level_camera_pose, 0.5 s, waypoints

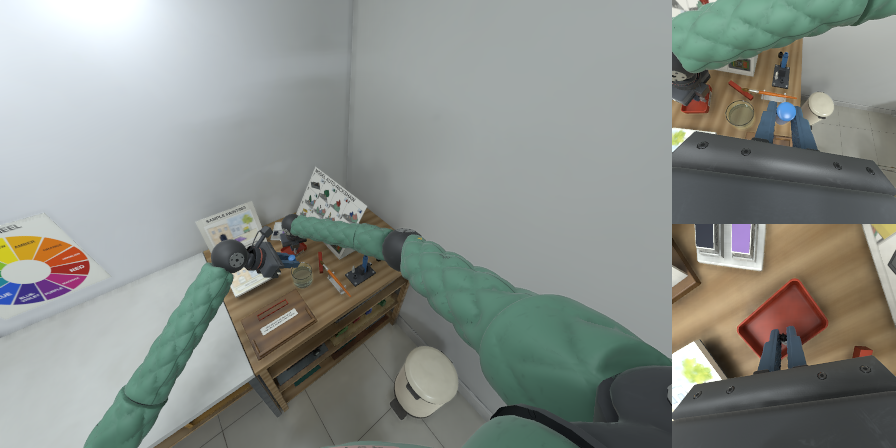R -196 889 786, -10 96 26, 94 0 35, 10. L -135 628 498, 66 62 42, 54 0 -84, 21. Base. Camera 929, 0 68 73, 100 0 0
R451722447490596526594500535010 L466657375566562542554500416021 B500500500

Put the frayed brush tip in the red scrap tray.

R451722447490596526594500534028 L466657375566562542554500416012
